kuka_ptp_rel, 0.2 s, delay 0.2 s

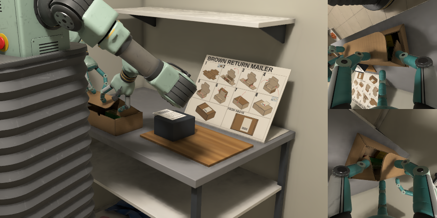R joints 38 36 -61 116 73 -72 6, 438 -29 135, 23 60 -77, 12 77 63, 64, tips 0 -42 147, 34 20 146, -34 20 147. L joints 42 29 -41 93 106 -110 -18, 496 111 144, -3 -47 -88, 11 88 -47, 60, tips 0 42 147, 32 -21 146, -29 -17 145. Torso joints 457. Base. Camera -742 -944 592, 82 48 -31, 51 -86 1

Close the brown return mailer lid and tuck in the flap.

R: GRIP(66.2)
R: SET_thumb({thumb_x 0.0, thumb_y 1.1, thumb_z 0.1})
L: GRIP(57.4)
L: SET_thumb({thumb_x 0.0, thumb_y 1.6, thumb_z 0.9})
L: SET_index({index_x 2.2, index_y -1.9, index_z 1.1})
L: SET_middle({middle_x -1.9, middle_y -0.9, middle_z 0.0})
